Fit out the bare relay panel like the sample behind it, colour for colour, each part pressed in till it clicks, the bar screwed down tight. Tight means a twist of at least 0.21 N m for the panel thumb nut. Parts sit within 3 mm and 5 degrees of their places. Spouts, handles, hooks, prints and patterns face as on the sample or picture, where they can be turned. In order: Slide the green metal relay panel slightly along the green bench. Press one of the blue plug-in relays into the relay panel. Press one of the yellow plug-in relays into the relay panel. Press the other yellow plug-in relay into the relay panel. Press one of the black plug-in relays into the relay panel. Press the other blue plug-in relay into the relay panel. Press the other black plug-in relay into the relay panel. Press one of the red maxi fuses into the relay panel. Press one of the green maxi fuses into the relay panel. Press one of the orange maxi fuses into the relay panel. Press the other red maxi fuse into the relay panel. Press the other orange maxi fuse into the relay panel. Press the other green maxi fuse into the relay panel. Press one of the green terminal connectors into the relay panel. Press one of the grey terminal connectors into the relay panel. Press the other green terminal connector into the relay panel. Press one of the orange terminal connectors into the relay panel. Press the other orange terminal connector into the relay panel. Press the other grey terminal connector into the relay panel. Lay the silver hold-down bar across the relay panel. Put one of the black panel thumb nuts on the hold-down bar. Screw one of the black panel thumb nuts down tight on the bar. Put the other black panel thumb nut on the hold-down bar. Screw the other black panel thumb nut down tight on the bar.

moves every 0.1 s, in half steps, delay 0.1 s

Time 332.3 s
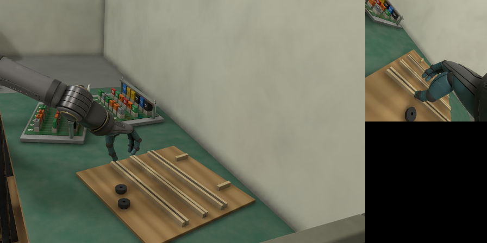C523 R476626472514598512576482562036t513515605i520564605m506564606e376563457

R501570443
R501554473500498500500
hold
hold
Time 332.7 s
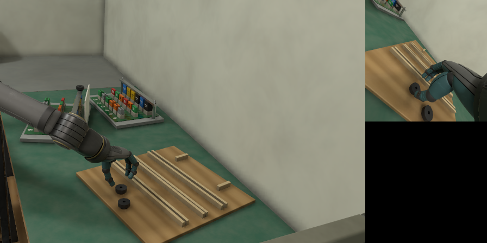C523 R476635465514598512575481563036t513515605i520564605m506564606e378571454

R500500502
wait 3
R501498504
hold
hold
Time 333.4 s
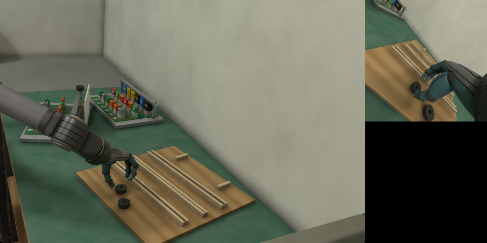C523 R476635465514598512575481563036t513515605i520564605m506564606e378571454

hold
R500500502
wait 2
R502514502
R502528502
R502536502
